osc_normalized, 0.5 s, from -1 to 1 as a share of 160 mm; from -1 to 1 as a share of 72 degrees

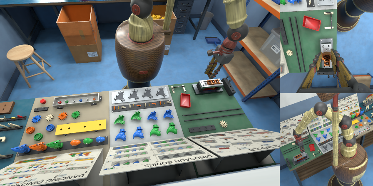R 366 395 169, 1 0 -100, -100 1 -1, 33. Base. Camera 877 -134 800, -56 10 -83, 14 99 2

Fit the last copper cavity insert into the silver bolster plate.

[0.001, 0.002, -0.289, -0.003, 0.003, 0.007, 0.66, 0.000, 0.000, 0.000]
